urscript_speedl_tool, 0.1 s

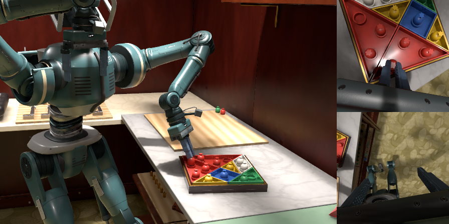R -221 201 1087, 0 100 0, -66 0 -75, 110. L 94 535 1358, 39 90 -18, -41 0 -91, 11. Base. Camera 600, 1 27 96, 100 -3 0

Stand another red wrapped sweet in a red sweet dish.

speedl(in_tool([0.000, 0.000, 0.000, 0.00, 0.00, 0.00]), a=5) # right
rq_move(0) # right
speedl(in_tool([-0.015, 0.003, 0.029, 0.00, 0.00, 0.00]), a=5) # left
rq_move(254) # left
set_base([0.000, 0.000, 0.00])
